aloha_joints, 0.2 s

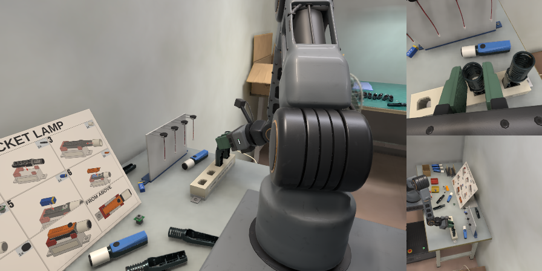R joints 72 42 124 -71 -58 15, 338 -356 130, 89 -12 -44, -14 -99 0, 24. Torso joints 577. Base. Camera 47 375 490, 41 -82 -40, -90 -44 0
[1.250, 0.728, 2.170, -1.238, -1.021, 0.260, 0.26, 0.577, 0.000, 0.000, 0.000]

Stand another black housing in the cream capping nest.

[1.249, 0.744, 2.163, -1.232, -1.023, 0.248, 0.41, 0.577, 0.000, 0.000, 0.000]
